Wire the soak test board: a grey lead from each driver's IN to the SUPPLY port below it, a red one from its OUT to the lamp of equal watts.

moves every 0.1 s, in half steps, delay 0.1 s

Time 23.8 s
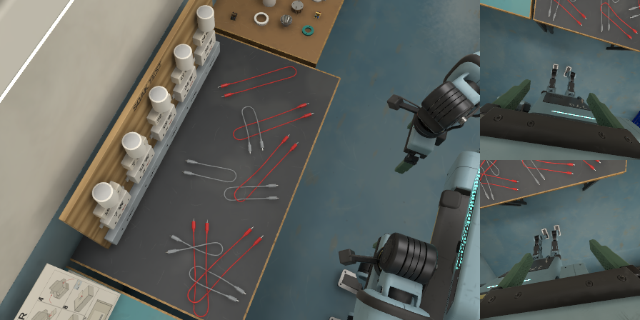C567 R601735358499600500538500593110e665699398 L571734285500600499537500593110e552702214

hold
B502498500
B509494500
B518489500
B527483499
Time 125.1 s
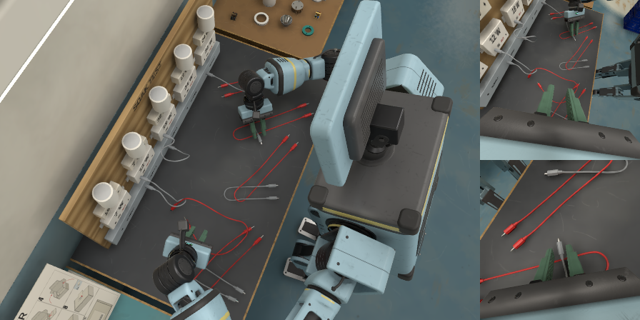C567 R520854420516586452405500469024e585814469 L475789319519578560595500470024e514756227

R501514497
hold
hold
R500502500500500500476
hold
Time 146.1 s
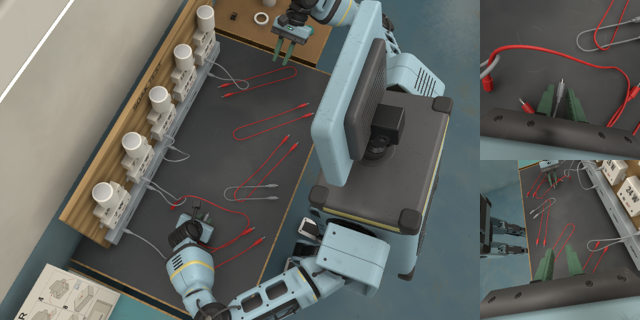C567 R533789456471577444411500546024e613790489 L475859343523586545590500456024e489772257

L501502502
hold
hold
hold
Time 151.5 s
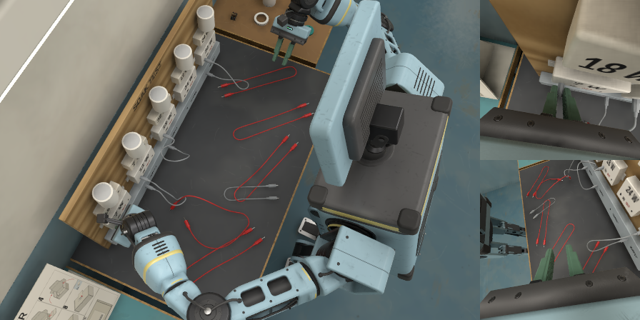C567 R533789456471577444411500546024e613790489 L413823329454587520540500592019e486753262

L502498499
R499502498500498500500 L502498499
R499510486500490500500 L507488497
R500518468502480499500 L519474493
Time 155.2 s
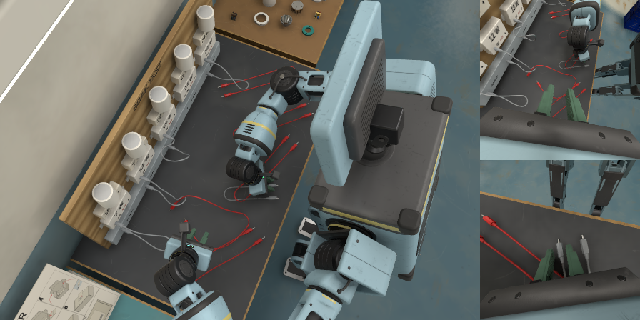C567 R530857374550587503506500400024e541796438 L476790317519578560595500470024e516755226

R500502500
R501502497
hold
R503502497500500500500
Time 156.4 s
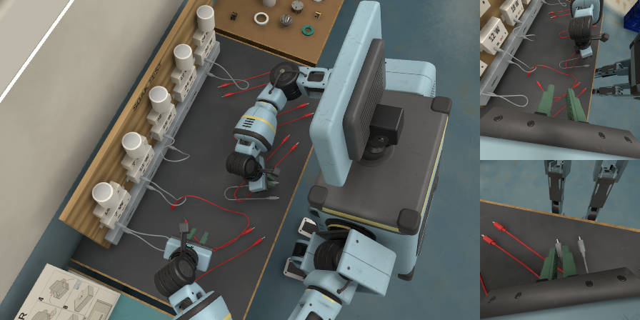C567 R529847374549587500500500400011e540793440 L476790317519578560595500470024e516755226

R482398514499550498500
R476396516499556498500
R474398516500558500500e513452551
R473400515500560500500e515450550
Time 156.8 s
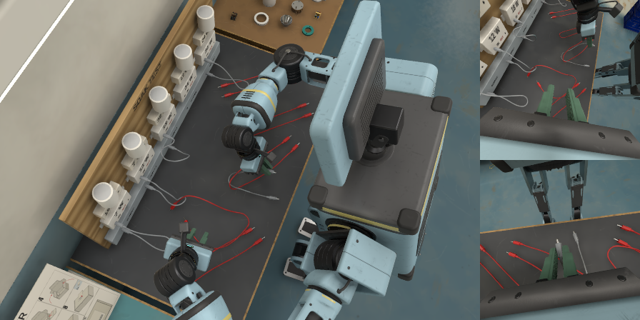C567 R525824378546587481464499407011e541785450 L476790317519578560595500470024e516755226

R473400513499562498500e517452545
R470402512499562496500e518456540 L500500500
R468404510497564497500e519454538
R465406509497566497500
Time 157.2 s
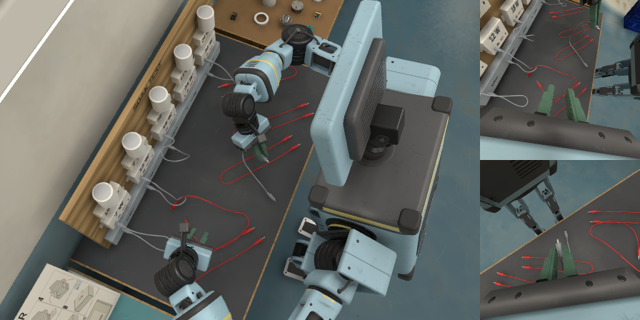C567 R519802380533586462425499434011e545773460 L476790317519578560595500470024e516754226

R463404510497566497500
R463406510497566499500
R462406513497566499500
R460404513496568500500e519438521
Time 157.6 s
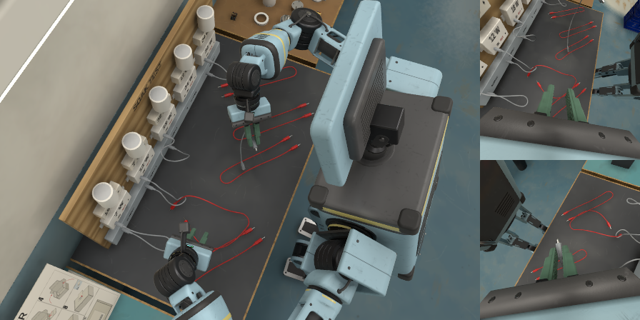C567 R511781383511585448402500478011e549763467 L476790317519578560595500470024e516754226

R460406513496568500500e520432518
R461408515496566501500e520432512
R463416516496564501500
R468448517498560501500
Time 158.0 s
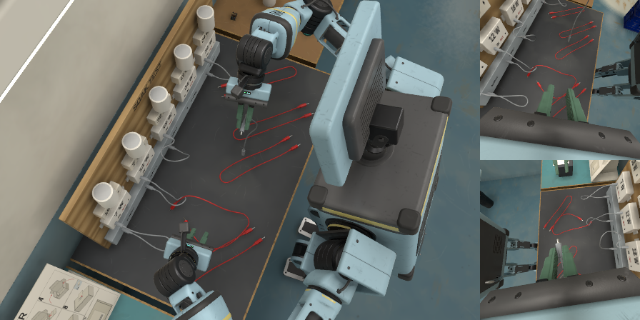C567 R503760386484583446404500528011e553749471 L476789317519578560595500470024e516755226

R473492519500556500500
R481542518501548502500
R489582517501542502500
R493602520502540499500e516528519
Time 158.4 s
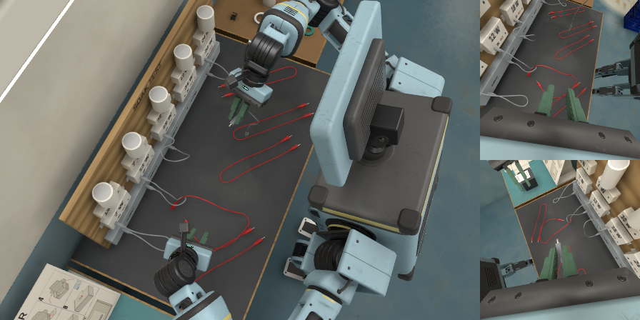C567 R498763390464583457423499564011e557743473 L476790317519578560595500470024e516754226

R490602525501540497500e512526515
R486598536501540497500
R482596548503544497500
R479588557503546497500
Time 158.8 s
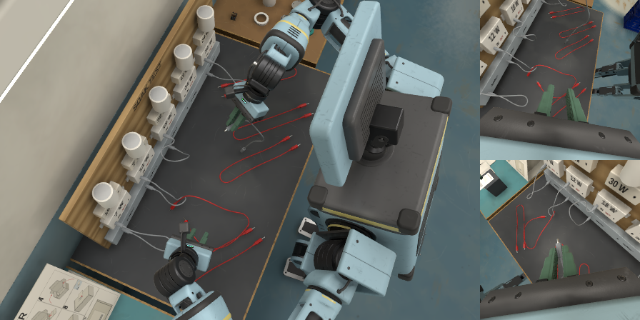C567 R495785397454584471446500584011e560751477 L476790317519578560595500470024e516755226

R478586564501548497500
R477586567501548497500
R477586567501548497500e506534504
R477586569501548497500
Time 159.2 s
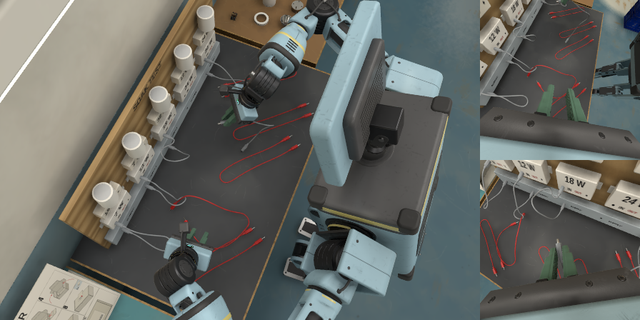C567 R489804411449585489479500598011e562759479 L476789317519578560595500470024e516755226

R479584568501548497500
R476584565501546497500
R468580562502542499500
R453574557501536502500e485534482
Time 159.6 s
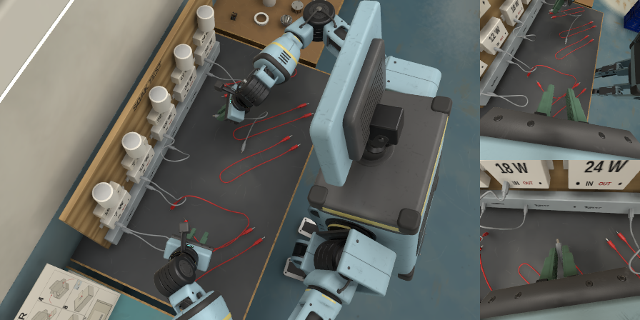C567 R484823426450586508515500599011e562768479 L476789317519578560595500470024e516755226

R439564547501528504500e475528475
R430556540502522506500e471530469
R430552536502516506500e469530465
R444536526502510506500e476520471
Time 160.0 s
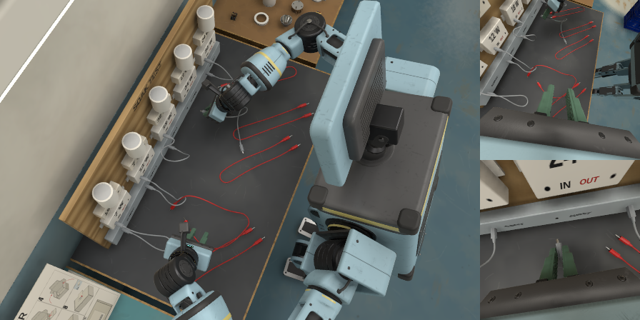C567 R470837436451585519536500593011e558776474 L476789317519578560595500470024e516755226

R463522515501506504500
R481508505
R494502502501500502500
hold
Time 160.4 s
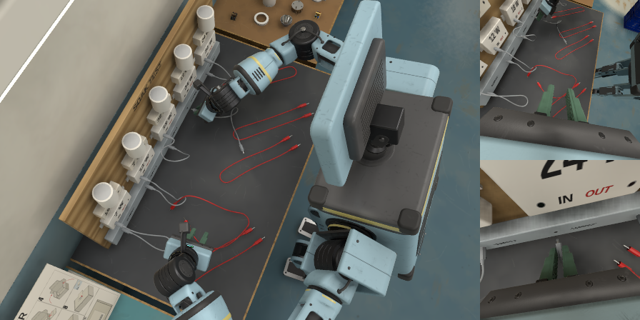C567 R464841439450584522539499592011e554779469 L476790317519578560595500470024e516754226

hold
R492498501498502501500
R484498504498504501500
R483498505
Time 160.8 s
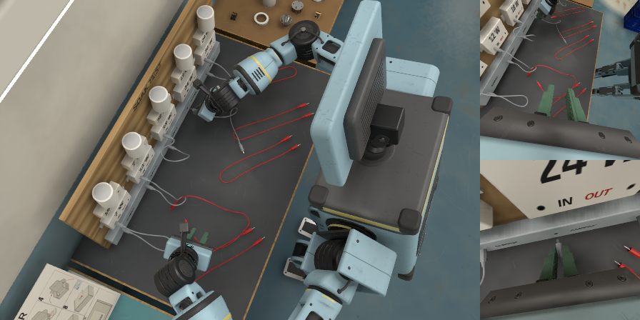C567 R462841440450583522540500591011e554779469 L476789317519578560595500470024e516754226

R484500504
R487500505
R491500504
hold
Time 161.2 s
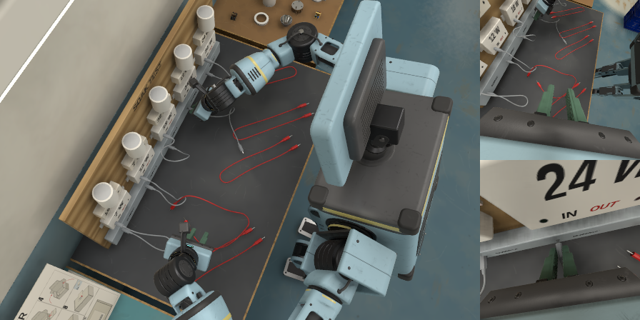C567 R460841441450584522541500591011e552779467 L476789317519578560595500470024e516754226

R494498502
hold
hold
R485496506501500504500
R476496509502500506500
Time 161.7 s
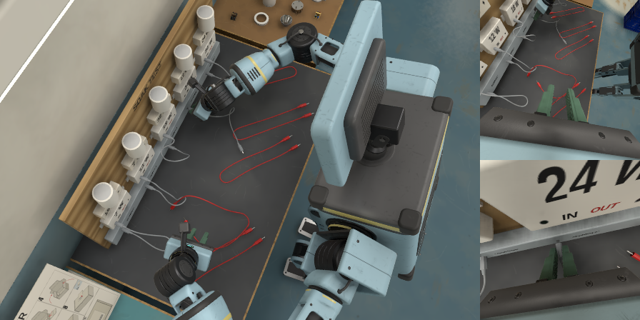C567 R460841441450584522541500591011e552779467 L476789317519578560595500470024e516754226

R478496511
hold
R496496501
R504498499501500502500
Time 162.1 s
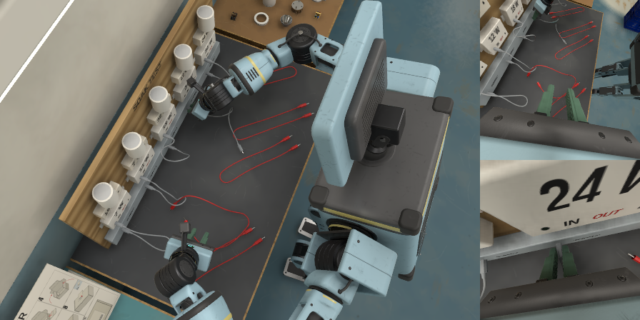C567 R458841441450584522541500591011e551780466 L476789317519578560595500470024e516754226

R506498498500500500500
hold
hold
R506498498499500498513
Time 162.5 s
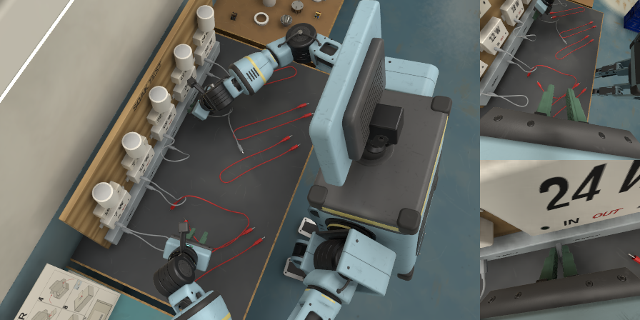C567 R458841441449583523541500591011e552780466 L476790317519578560595500470024e516754226

hold
R502498499500500500500
R500500500
R504494499
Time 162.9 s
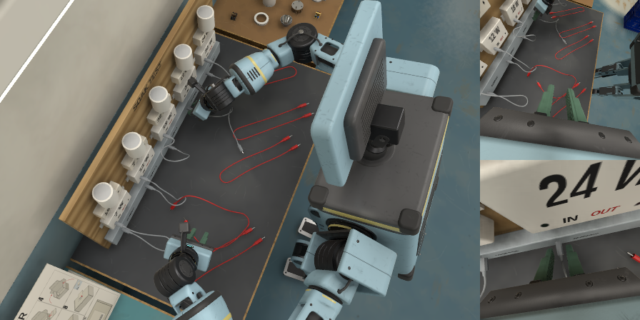C567 R459841441450583522541500591024e552780466 L476789317519578560595500470024e516754226

R513482495
R527468487500498500500e512478519
R544458481500494500500e520472529
R549462477500482500500
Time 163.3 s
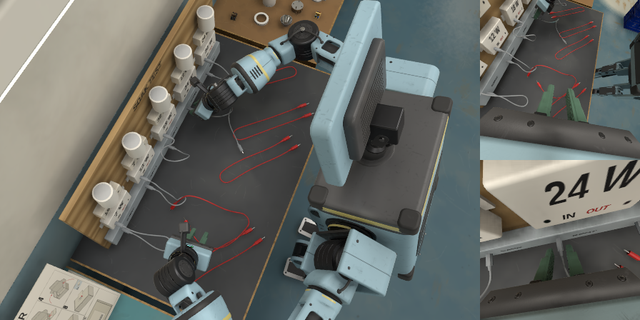C567 R462837440449583522540500592024e553777469 L476790317519578560595500470024e516754226

R545480472499466498500
R536494471499452496500
R528504474499442498500
R524510473499438498500
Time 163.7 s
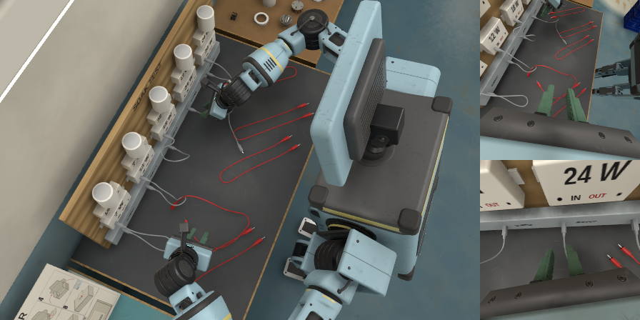C567 R471832434446584510518500598024e560774476 L476789317519578560595500470024e516754226

R526512473499436496500e525486520
R526510473499434498500e520484518
R528512474499434498500e516490513
R531514475499436498500
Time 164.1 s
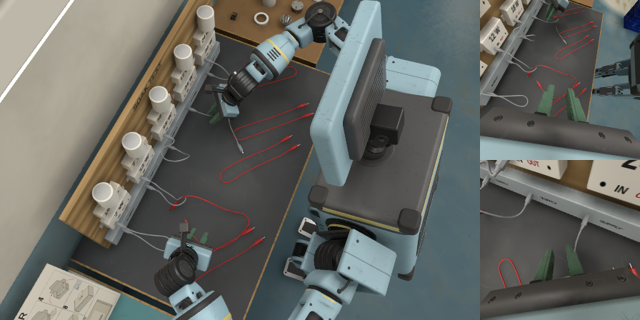C567 R477834428449584484470500595024e566772481 L476789317519578560595500470024e516755226

R529510476499436498500
R531514475501434497500
R531514475502434499500
R532514477500434500500
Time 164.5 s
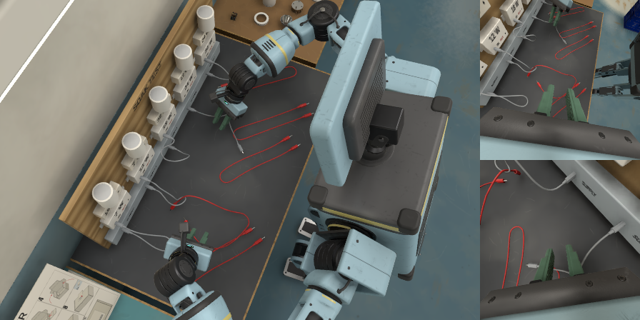C567 R484837422463585462429500570024e568772482 L476789317519578560595500470024e516755226

R533514479500434500500
R533514479502434499500
R533514479502436499500e475510480
R531512481502436499500e472506477
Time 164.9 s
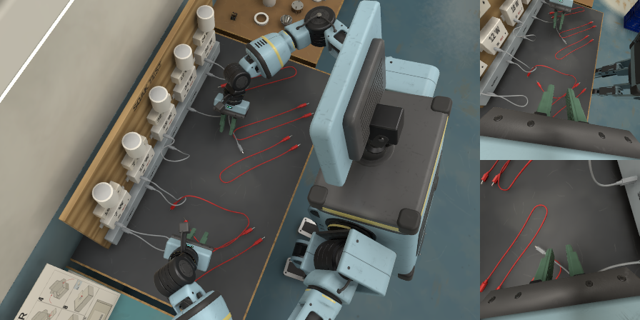C567 R491840417486586450404500528024e565777479 L476789317519578560595500470024e516755226

R532514483502434499500e471508475
R533516485502436499500e470510473
R531514486502440499500e471508475
R524510489500450500500e474504478
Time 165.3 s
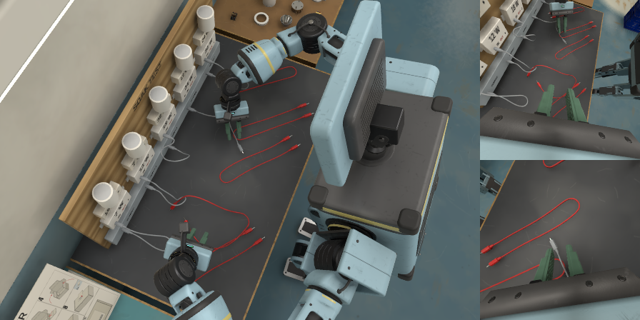C567 R498843413511586451402500479024e559778474 L476790317519578560595500470024e516754226

R519508493500464500500
R509502496501480502500
R504502499500492500500
hold
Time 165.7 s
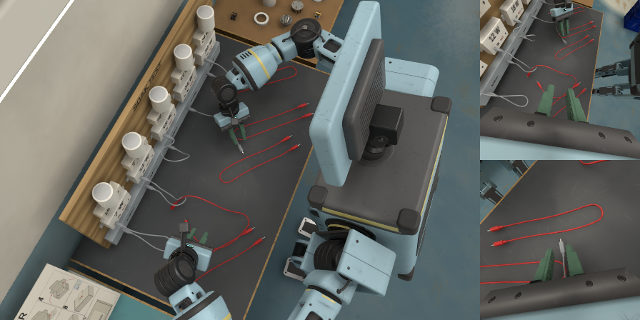C567 R502845412524587456412500453024e555779470 L476789317519578560595500470024e516755226

R500500500
hold
R499510498500504500500
R499526498501508502500
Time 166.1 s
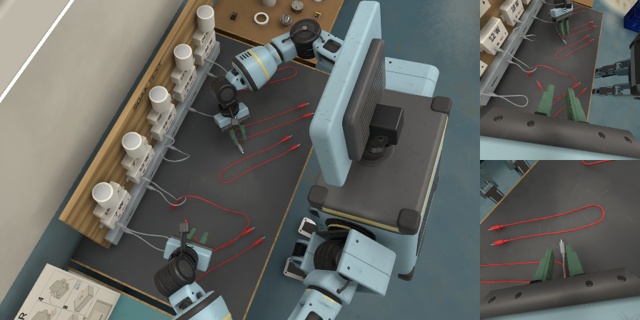C567 R502845411524586456412500452024e555779470 L476789317519578560595500470024e516755226

R500538496501510502500
R502542495500508500500
R503538492500506500500
R502532495
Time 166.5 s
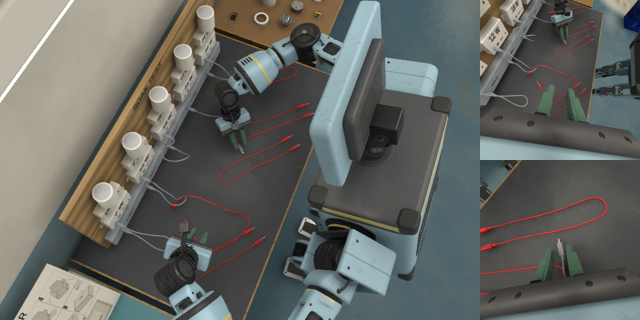C567 R502853410521586455409500458024e556783470 L476790317519578560595500470024e516755226

R501522497
hold
hold
R500502500502500499476
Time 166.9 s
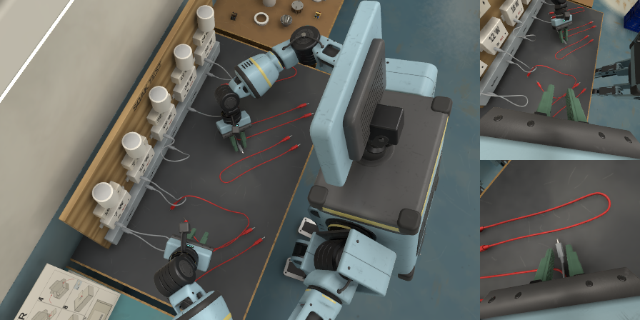C567 R502856410520587454409500459024e556786469 L476789317519578560595500470024e516755226

hold
R502502499
hold
hold
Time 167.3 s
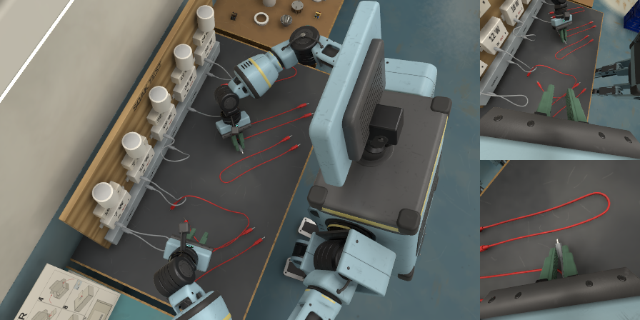C567 R502856410520587455409500459011e556785468 L476790317519578560595500470024e516755226

R502486499
R500466500499502498500e501478508
R493438503500512500500e505462519
R489418504500524500500e515456527
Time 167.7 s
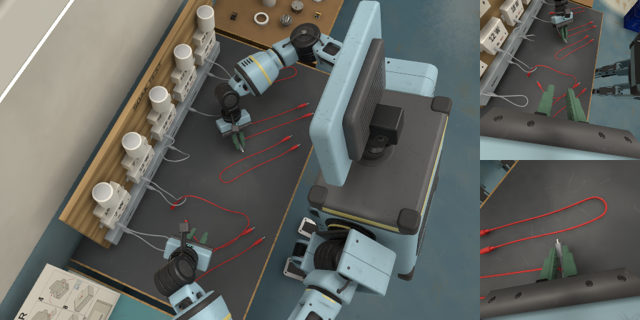C567 R502851410520587455408500460011e556783469 L476789317519578560595500470024e516755226

R483408507500540500500e524454534
R475410512500554500500e529452536
R469428514500562500500e529462531
R466442518500564500500e527466526
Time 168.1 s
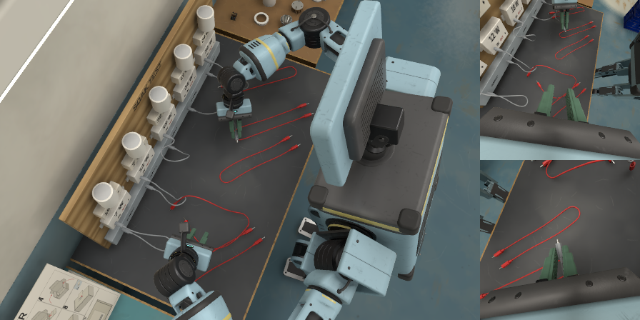C567 R498832412503587451400500493011e560773476 L476790317519578560595500470024e516754226

R463464521500566500500e523474521
R462482523500566500500e519480516
R461490526500566500500e515482511
R460490529501566502500e509482507
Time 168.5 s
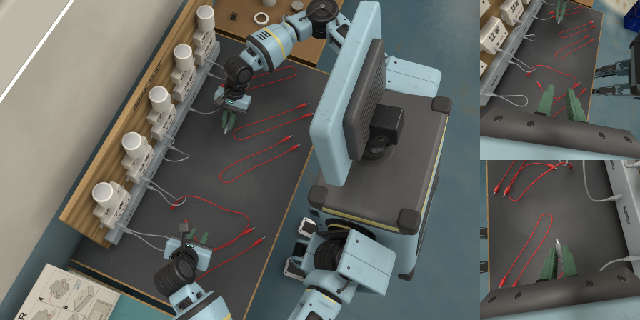C567 R490825417480587455409500542011e565767481 L476790317519578560595500470024e516755226

R461492528500566500500e503482503
R462492530500566500500
R462490530501566502500
R465494531500566500500
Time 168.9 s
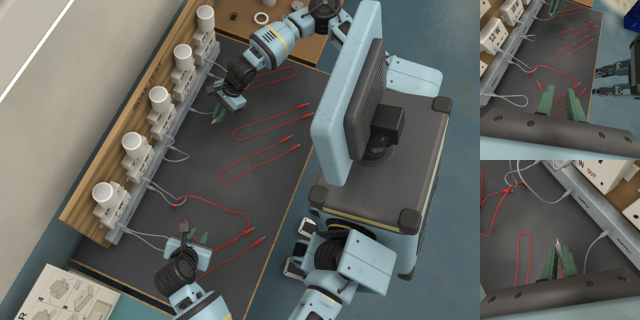C567 R481823423460587470440500580011e566763482 L476789317519578560595500470024e516754226

R463492532500566500500
R466492533502566499500e475488484
R466492533502566499500e470488479
R464492533501566502500e466494474
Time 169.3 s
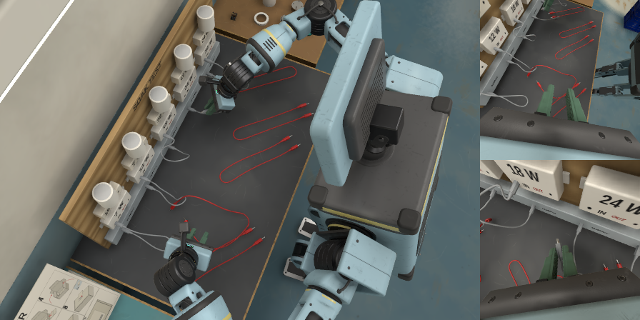C567 R474822430451587493485500599011e562762479 L476790317519578560595500470024e516754226

R460490535501564502500e462496470
R460494535500558500500e462498468
R467494526500544500500
R479496517500528500500
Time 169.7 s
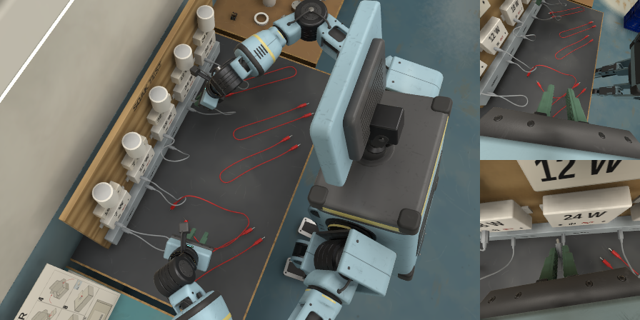C567 R465820437453587515530501595011e555761473 L476790317519578560595500470024e516754226

R490498508500514500500
R497500503
hold
hold
R491500504503502501500
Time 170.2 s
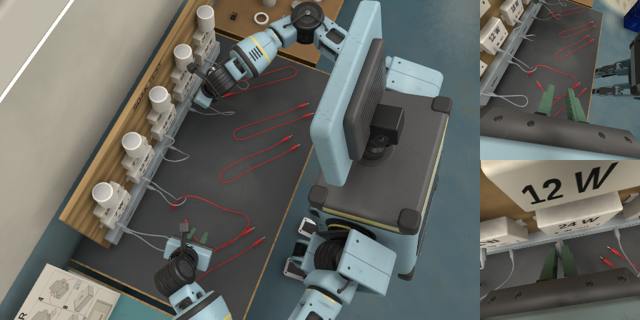C567 R463820439454587519539501592011e552761470 L476789317519578560595500470024e516754226

R483500507
R481500507
R483500507
R487498505501500502500
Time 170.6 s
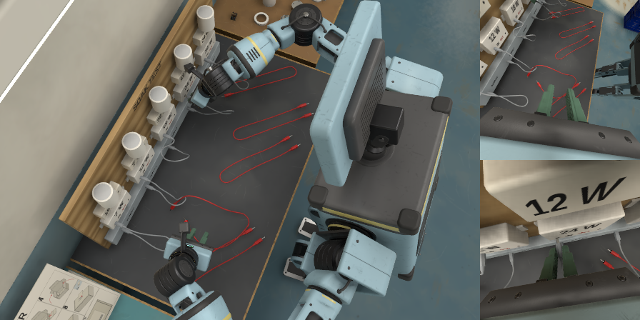C567 R460820440454587520540500592011e550761469 L476790317519578560595500470024e516754226

R489498504
R489498504
hold
hold
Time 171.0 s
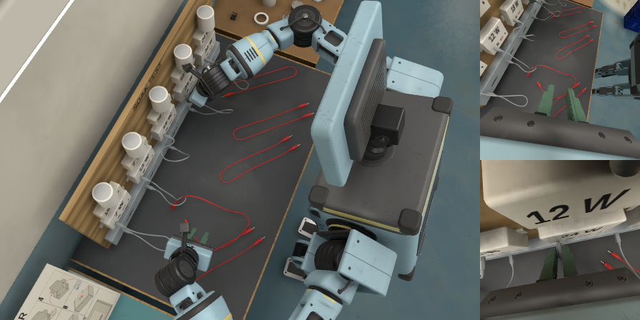C567 R459820441455587520540499592011e550761468 L476789317519578560595500470024e516754226

R483498507501500504500
R478496509502500506500
R478496511
R487496505
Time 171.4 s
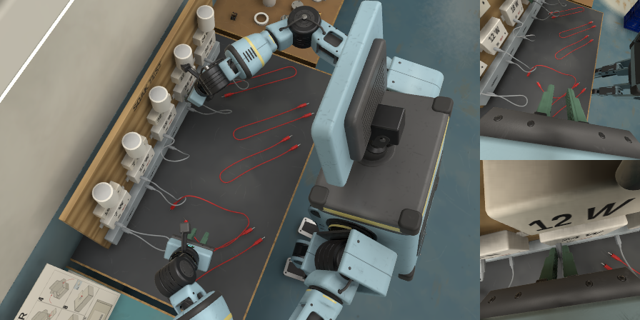C567 R458820441455587521540499591011e549762467 L476789317519578560595500470024e516754226

R494498502
R504498499501500502500
R506498498
hold
